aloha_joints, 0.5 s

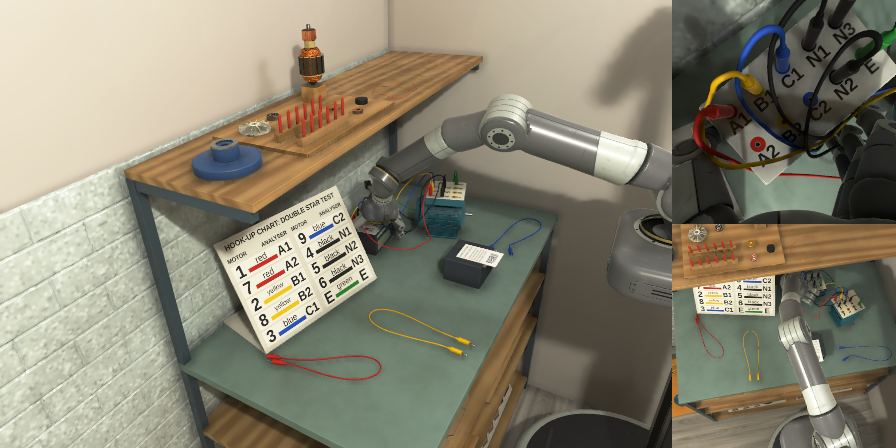R joints -13 67 -24 66 -1 37 121, 838 -71 53, 32 -27 -91, -65 -76 0, 140, tips 0 -88 174, 30 91 175, 0 75 179, -30 75 179. Torso joints 848. Base. Camera 161 1199 910, 47 -73 -49, -86 -51 -6
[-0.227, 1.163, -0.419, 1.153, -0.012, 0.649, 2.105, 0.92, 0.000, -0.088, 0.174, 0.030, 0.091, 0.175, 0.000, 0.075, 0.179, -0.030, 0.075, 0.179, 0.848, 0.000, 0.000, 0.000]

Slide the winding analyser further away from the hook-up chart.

[-0.114, 1.216, -0.375, 1.016, -0.056, 0.697, 2.033, 0.79, 0.000, -0.065, 0.179, 0.030, 0.073, 0.180, 0.000, 0.069, 0.180, -0.030, 0.069, 0.180, 0.849, 0.000, 0.000, 0.000]
